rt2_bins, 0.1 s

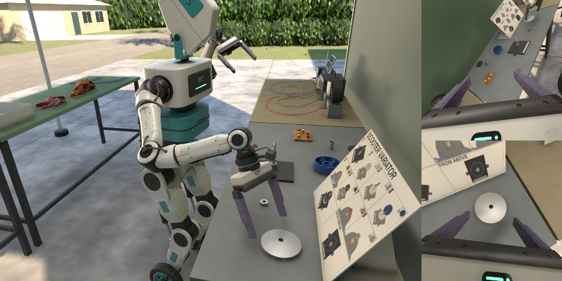R 602 -456 61, 41 -17 -90, -38 -93 0, 128. L 219 348 374, 77 -29 -56, -56 -73 -39, 128. Base. Camera 781 -1136 625, -43 81 -40, 89 45 -3

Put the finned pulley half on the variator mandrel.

0 134 126 128 128 128 128 0 128 128 128 128 128 128 0 128 128 128
